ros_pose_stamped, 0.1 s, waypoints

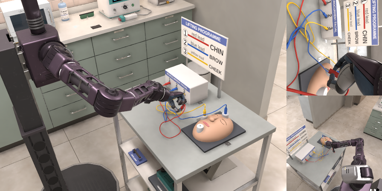R 518 -400 115, 30 -56 -77, 92 39 7, 3, tips 16 26 90, 16 46 92, 6 38 53, -8 36 47, -18 35 43. Base. Camera -94 -1254 938, 36 74 -57, 87 -48 -8
pose: {position: {x: 0.5178, y: -0.4005, z: 0.1149}, orientation: {x: 0.529, y: 0.778, z: -0.157, w: 0.300}}
gripper: {position: 0.0028}
thumb: {thumb_x: 0.0160, thumb_y: 0.0262, thumb_z: 0.0901}
index: {index_x: 0.0156, index_y: 0.0456, index_z: 0.0921}
middle: {middle_x: 0.0057, middle_y: 0.0376, middle_z: 0.0527}
ring: {ring_x: -0.0083, ring_y: 0.0359, ring_z: 0.0470}
little: {little_x: -0.0182, little_y: 0.0350, little_z: 0.0429}
base: {forward: 0.0000, left: 0.0000, turn_left: 0.000}

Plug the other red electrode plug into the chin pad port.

pose: {position: {x: 0.5411, y: -0.4821, z: 0.1249}, orientation: {x: 0.447, y: 0.743, z: -0.248, w: 0.432}}
gripper: {position: 0.0000}
thumb: {thumb_x: 0.0180, thumb_y: 0.0432, thumb_z: 0.0811}
index: {index_x: 0.0196, index_y: 0.0286, index_z: 0.0790}
middle: {middle_x: 0.0057, middle_y: 0.0376, middle_z: 0.0526}
ring: {ring_x: -0.0083, ring_y: 0.0361, ring_z: 0.0470}
little: {little_x: -0.0176, little_y: 0.0342, little_z: 0.0437}
base: {forward: 0.0000, left: -0.0001, turn_left: 0.000}
